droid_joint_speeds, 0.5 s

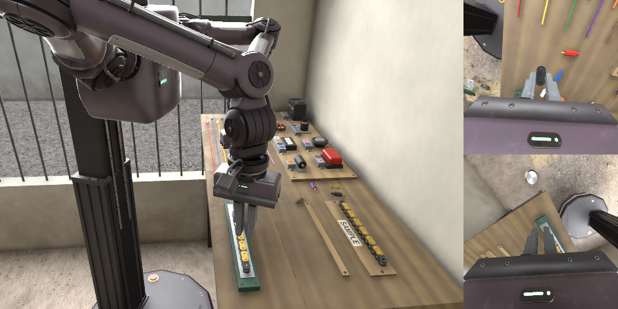R joints -36 124 24 115 -63 17 52, 424 -339 193, 0 0 -100, -100 9 0, 10. L joints 92 34 -113 128 -72 -12 121, 312 111 85, 0 1 -100, 87 49 0, 17. Torso joints 811. Base. Camera 514 -845 596, -21 88 -44, 97 24 2

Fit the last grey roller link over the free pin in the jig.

[0.00, 0.00, 0.00, 0.00, 0.00, 0.00, 0.01, 0.91, 0.03, -0.83, 0.05, -0.57, 0.08, 0.24, 0.05, 1.00, 0.001, 0.000, 0.000, 0.000]
